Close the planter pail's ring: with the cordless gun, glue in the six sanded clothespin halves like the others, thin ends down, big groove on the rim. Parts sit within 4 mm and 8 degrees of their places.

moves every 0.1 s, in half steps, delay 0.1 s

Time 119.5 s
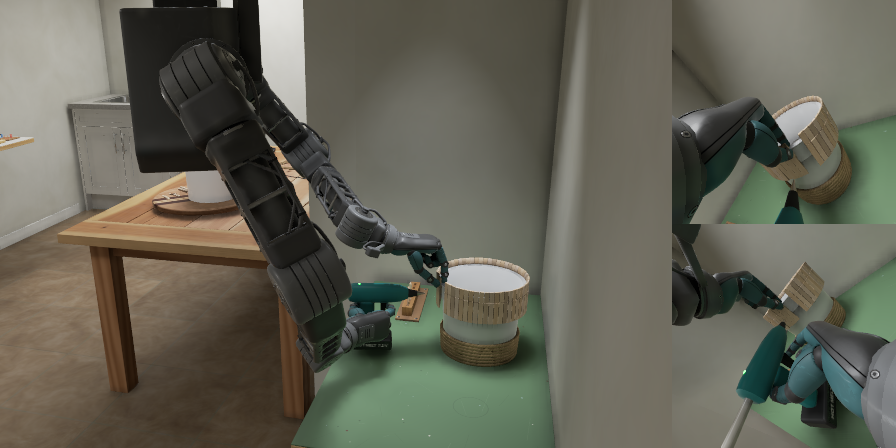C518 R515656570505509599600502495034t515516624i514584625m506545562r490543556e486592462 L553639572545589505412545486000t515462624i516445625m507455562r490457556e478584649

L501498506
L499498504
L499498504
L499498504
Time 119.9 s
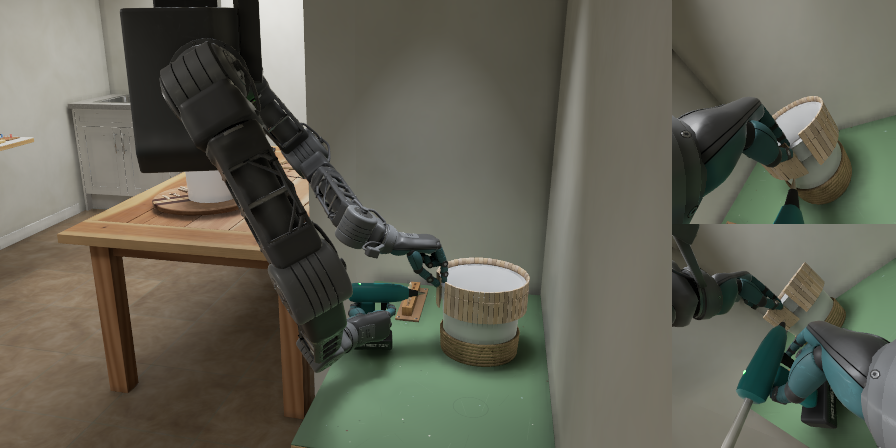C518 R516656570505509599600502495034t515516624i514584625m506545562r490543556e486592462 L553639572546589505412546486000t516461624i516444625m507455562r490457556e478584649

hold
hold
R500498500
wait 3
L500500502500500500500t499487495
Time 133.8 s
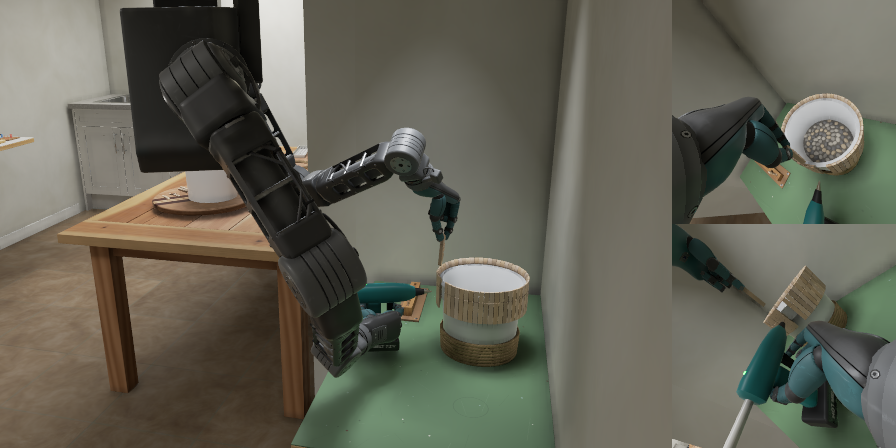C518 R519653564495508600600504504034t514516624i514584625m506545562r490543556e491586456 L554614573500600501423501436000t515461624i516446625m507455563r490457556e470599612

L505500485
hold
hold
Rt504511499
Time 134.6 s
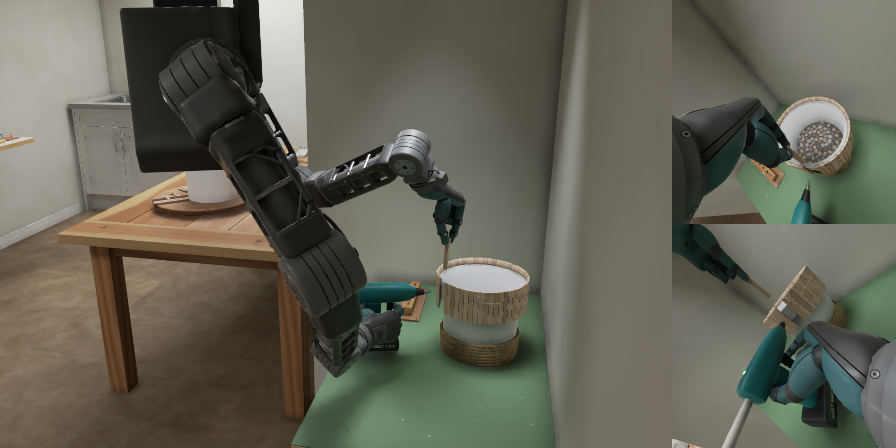C518 R519653564495508600600504504034t514515624i514584625m506545562r490543556e491586456 L556614569501600500423501436000t515461624i516446625m507455563r490457556e471598609

hold
R508496500
R515496501
R518494500
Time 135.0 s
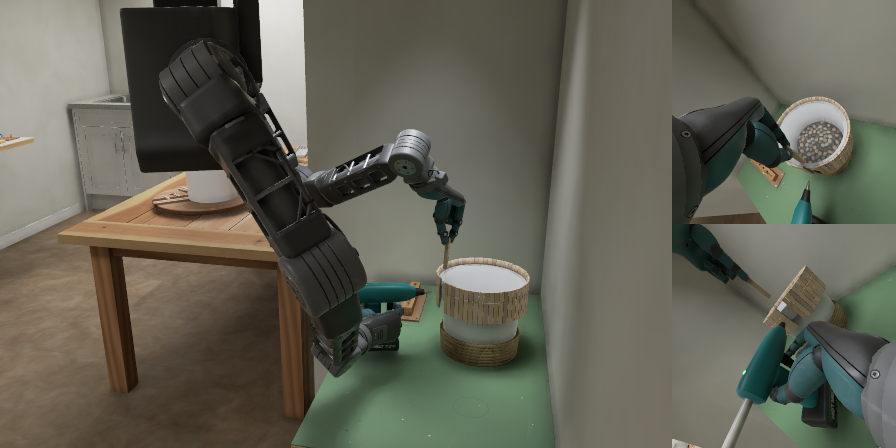C518 R519653564495508600600504504034t515515624i514584625m506545562r490543556e491586456 L556614569501600500423501436000t515461624i516446625m507455563r490457556e471598609

R516494501
R518494500
R517494503
R511496502
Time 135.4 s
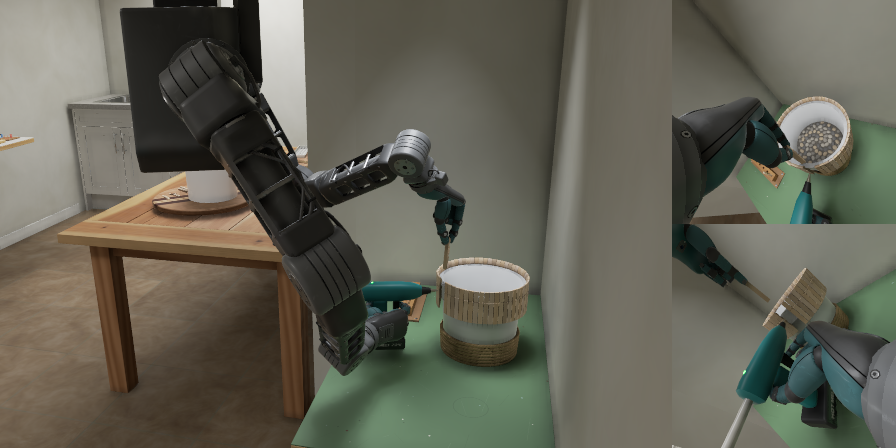C518 R523652564495508600600503504034t515515624i514584625m506545562r490543556e492585456 L556614569501600500423501436000t515461624i516446625m507455563r490457556e471598609

hold
hold
R500498500
Rt503514498i501486499m500500501r500500501
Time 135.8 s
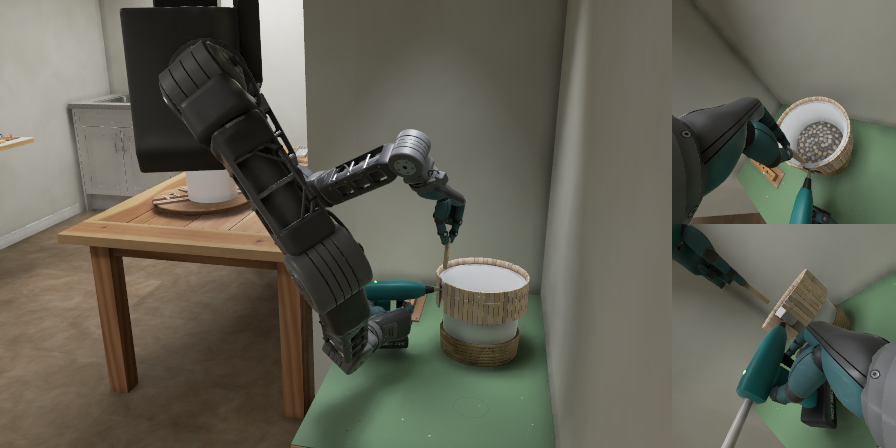C518 R524652564495508600600504504034t515516624i514584625m506545562r490543556e493585457 L556614569501600500423501436000t515461624i516446625m507455563r490457556e471598609

Rt504522496i503478497
R500500500t504528493i503471495
Rt504528493
R500502500
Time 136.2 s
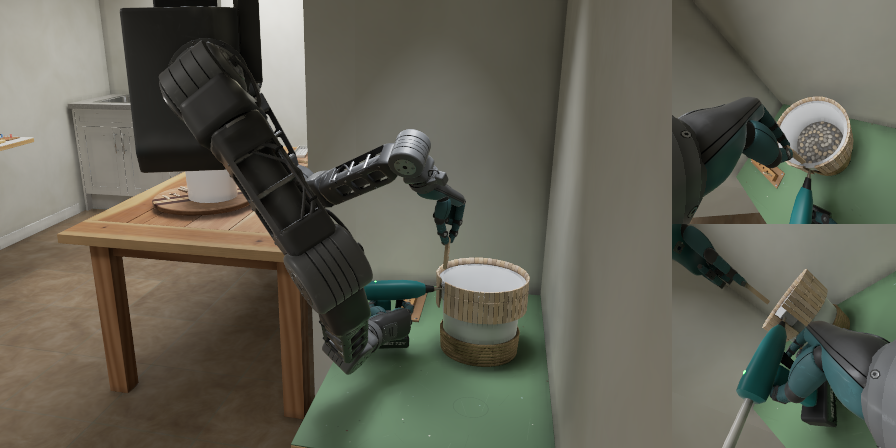C518 R524652564495508600600504504031t515517624i514582625m506545563r490543556e493585457 L556614569501600500423501436000t515461624i516446625m507455563r490457556e471598609

R500502500m500500499r500500499
R500504500
R500506500
R500506500
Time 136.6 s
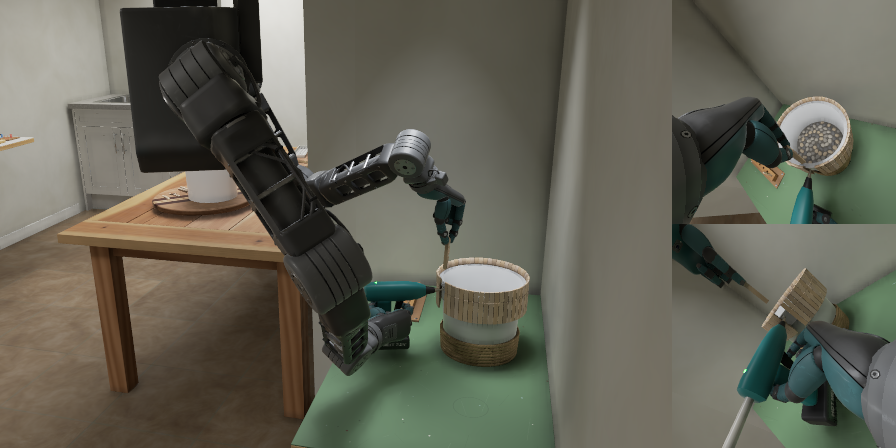C518 R524653564495508600600504504030t515518624i513582625m506545563r490543556e493585457 L556614569501600500423501436000t515461624i516446625m507455563r490457556e471598609

R500504502
R502506500
R502506500
R502504500
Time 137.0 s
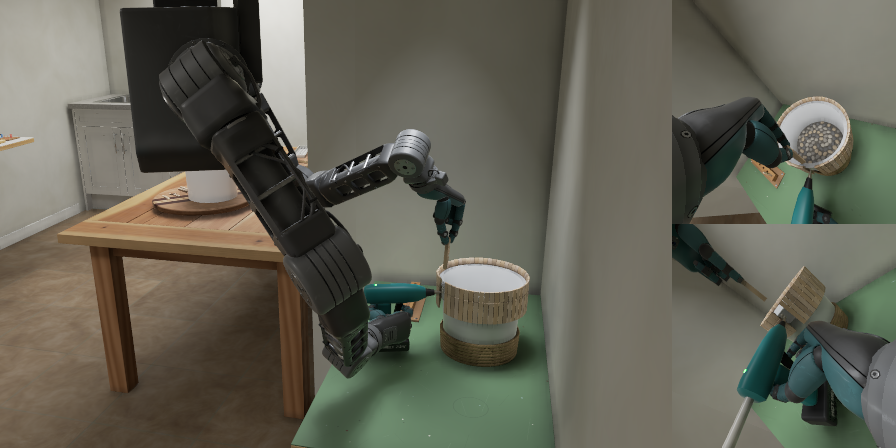C518 R524654564495508600600503504030t515518624i513582625m506545562r490543556e492586458 L556614569501600500423501436000t515461624i516446625m507455563r490457556e471598609

R500502500
R500500500
hold
hold
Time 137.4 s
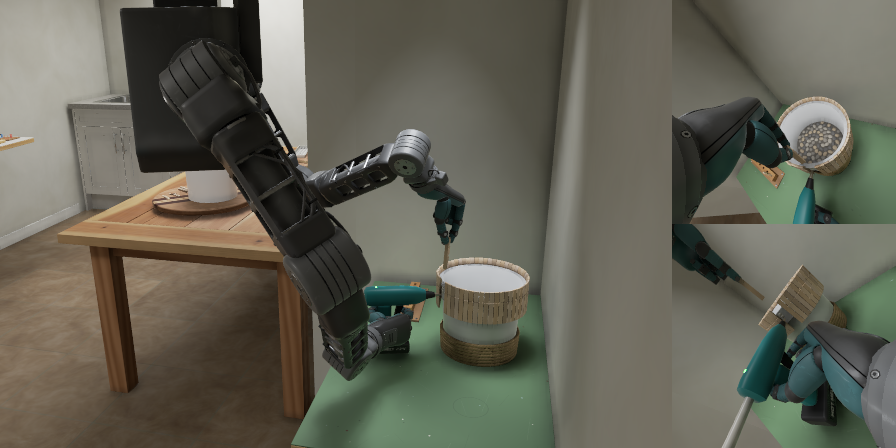C518 R524655564495508600600504504030t515518624i513582625m506545562r490543556e492586459 L556614569501600500423501436000t515461624i516446625m507455563r490457556e471598609

R502500500t502523495i504476497
R502504500t502519496i504480498 Lt503488496
R500504500t502516497i504483499
R500504500t503514498i503485499
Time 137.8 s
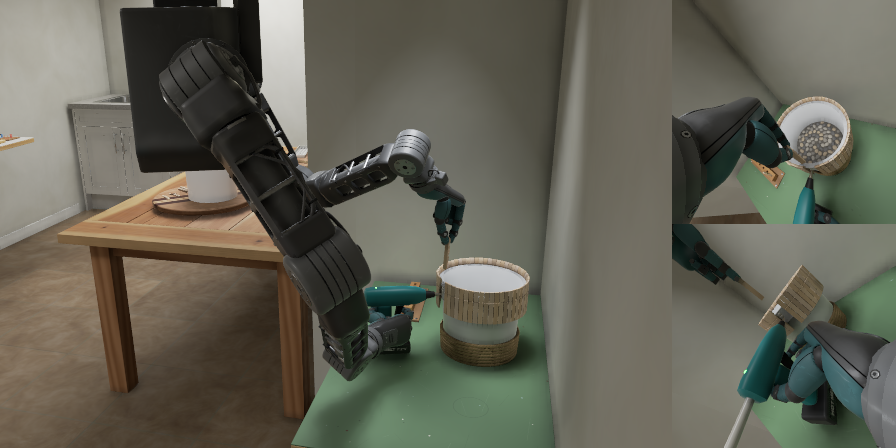C518 R524656564495508600600503504031t514518624i514583625m506545562r490543556e492586459 L556614569501600500423501436000t515461624i516446625m507455563r490457556e471598609

R500502500t503512498i502486499
R500502500t503511498i501487499
Ri501488499
Rt504511498
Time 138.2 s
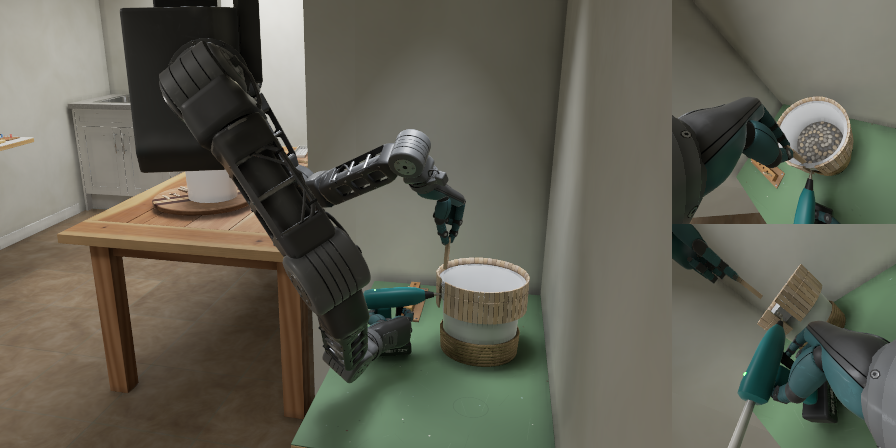C518 R524656564495508600600503504032t513517624i515583626m506545562r490543556e492587460 L556614569501600500423501436000t516461624i516446625m507455563r490457556e471598609

Rt504511499
Ri501489499
hold
hold
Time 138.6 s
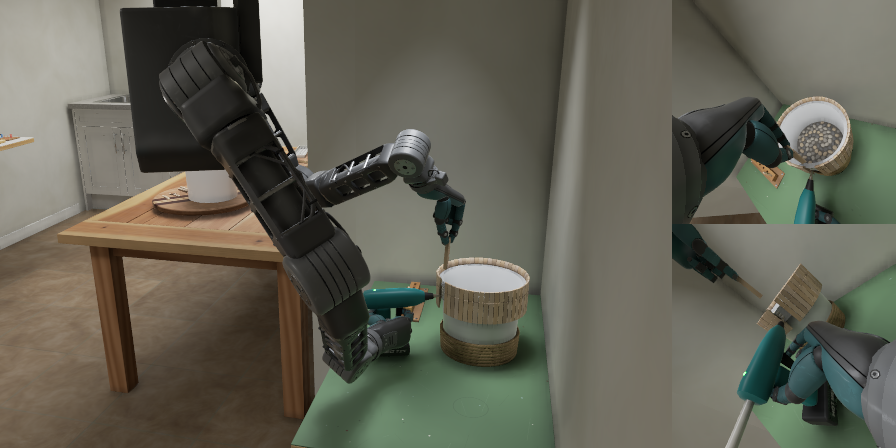C518 R524657564495508600600503504034t514516624i515584625m506545562r490543556e492587460 L556614569501600500423501436000t516461624i516446625m507455563r490457556e471598609

R490498500t503511499i501489500 L496506499500508500500
R480496500 L491514498500514500500
R469494500 L485524497502522500500
R469492498 L483532495502530500500
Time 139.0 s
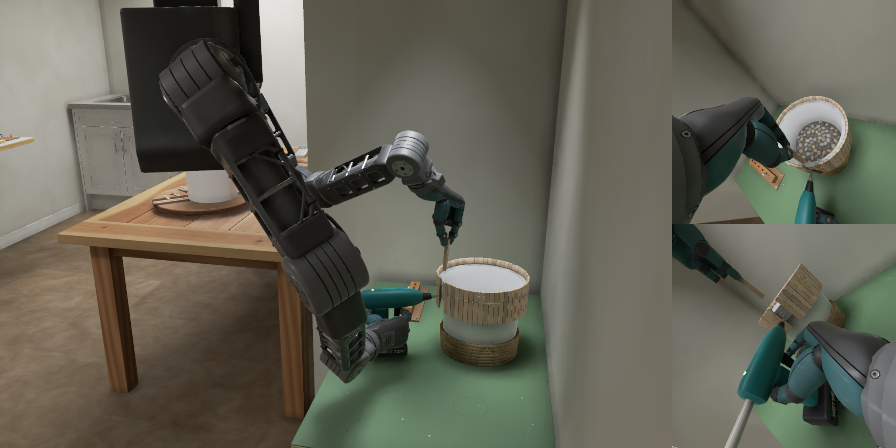C518 R522656564495508600600503504034t514516624i514585625m506545562r490543556e491587459 L555615569501600500420501440000t516461624i516446625m507455563r490457556e470598611

R473492497 L485542497502534498500
R479494498 L492552500502536498500
L496556501502532498500e480504545
L500556502502524498500e487500535
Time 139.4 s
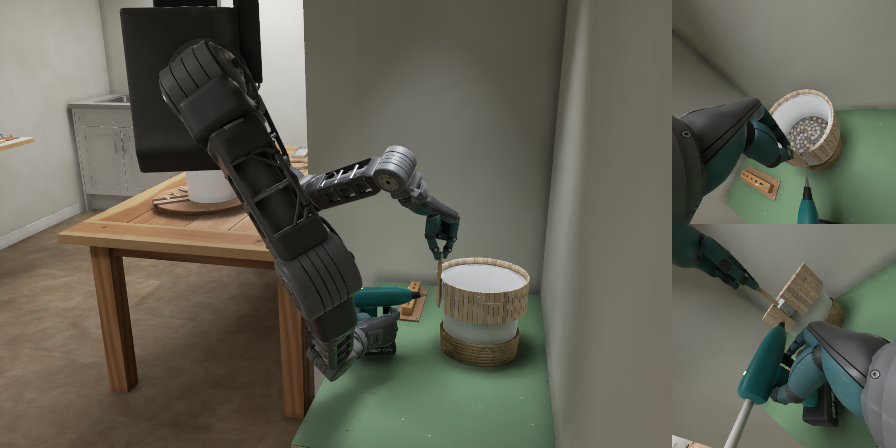C518 R516655564495509600600504504034t514516624i514585625m506545562r490543556e489587457 L552624568502600502408502460000t516461624i516446625m507455563r490457556e465600619

L502550502e488502521
R500498500 L504542501499504496500
L505532503501502494500
L503524504502504491500
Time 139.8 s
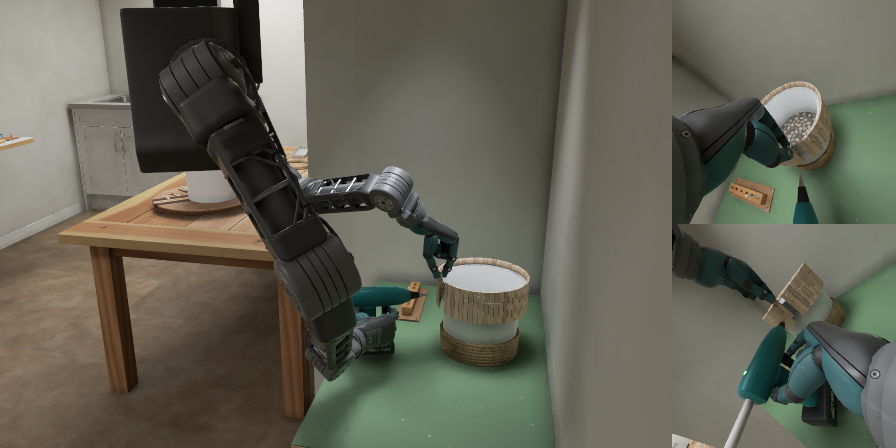C518 R516655564495509600600503504034t514516624i514585625m506545562r490543556e489587456 L553634568504600502405504471000t516461624i516446625m507455563r490457556e462601623

L503514504501504494500
L501506506499506496500
L500502508500506498500
L499500506502506498500
